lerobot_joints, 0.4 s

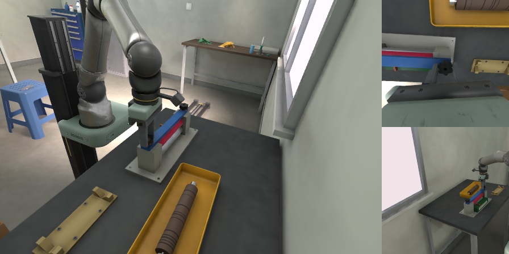R joints 5 19 -29 95 10 68 136, 479 -228 931, 0 0 -100, 14 -99 0, 35. Torso joints 353. Camera 738 -616 1270, -27 80 -53, 92 37 10
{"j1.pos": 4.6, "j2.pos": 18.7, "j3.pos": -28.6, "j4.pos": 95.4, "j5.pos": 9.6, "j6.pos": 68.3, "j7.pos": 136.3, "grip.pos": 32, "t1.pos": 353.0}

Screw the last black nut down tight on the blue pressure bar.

{"j1.pos": 4.6, "j2.pos": 18.8, "j3.pos": -28.7, "j4.pos": 95.3, "j5.pos": 9.6, "j6.pos": 68.3, "j7.pos": 136.9, "grip.pos": 43, "t1.pos": 353.0}
